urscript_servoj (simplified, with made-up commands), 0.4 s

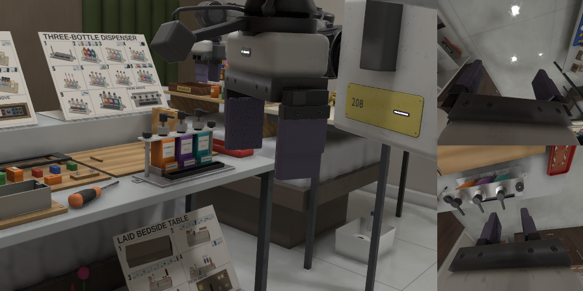R joints 75 121 -68 121 101 -93 66, 206 -590 262, 1 0 -100, -90 -43 0, 39. L joints 107 60 -95 102 101 -98 42, 507 347 294, 0 0 -100, 0 -100 0, 94. Torso joints 299. Base. Camera 719 740 400, -37 -90 -23, -93 38 4
right: servoj([1.3029, 2.1174, -1.1954, 2.1198, 1.7601, -1.6157, 1.1604])
right: rq_move(149)
left: servoj([1.8732, 1.0396, -1.6640, 1.7745, 1.7550, -1.7035, 0.7405])
left: rq_move(0)
set_torso([0.299])
set_base([0.000, 0.000, 0.0000])

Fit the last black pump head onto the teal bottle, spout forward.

right: servoj([1.3535, 2.2909, -1.2233, 2.1588, 1.7949, -1.6402, 1.0282])
right: rq_move(38)
left: servoj([1.8743, 1.0376, -1.6633, 1.7718, 1.7556, -1.7046, 0.7399])
set_base([0.000, 0.000, -0.0002])
